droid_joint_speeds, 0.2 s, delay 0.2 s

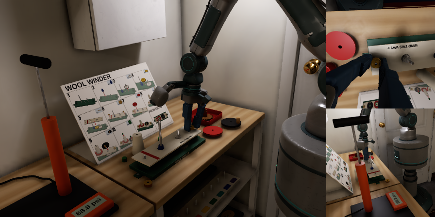R joints -16 31 122 13 24 21, 475 148 60, 4 11 -99, 30 95 12, 23. Torso joints 150. Base. Camera -129 870 517, 66 -65 -37, -71 -70 -6

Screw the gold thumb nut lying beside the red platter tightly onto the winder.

[-0.02, -0.02, 0.04, -0.13, -0.09, 0.81, 0.90, 0.000, 0.000, 0.000, 0.00]
